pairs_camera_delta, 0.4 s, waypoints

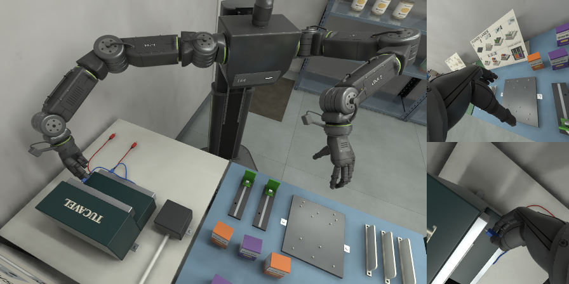R -432 115 745, 65 74 18, -58 32 75, 6, tips 13 31 103, 19 51 105, 4 50 104, -9 36 47, -18 35 43. L 319 82 634, -6 64 76, -24 -75 61, 81, tips 13 10 103, 18 -89 104, 3 -90 105, -11 -90 102, -24 -88 86. Base. Camera 800, 6 -65 -76

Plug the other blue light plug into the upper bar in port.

R: position x=-1 y=+2 z=-2 rotation rx=-0.1 ry=-0.1 rz=+0.2 grip=-6 thumb thumb_x=+1 thumb_y=+20 thumb_z=-9 index index_x=-1 index_y=-10 index_z=-4 middle middle_x=+0 middle_y=-11 middle_z=-6 ring ring_x=+0 ring_y=+0 ring_z=+0 little little_x=+1 little_y=-1 little_z=+1 | L: position x=+0 y=+0 z=+0 | base forward=+0 left=+0 turn_left=+0.0
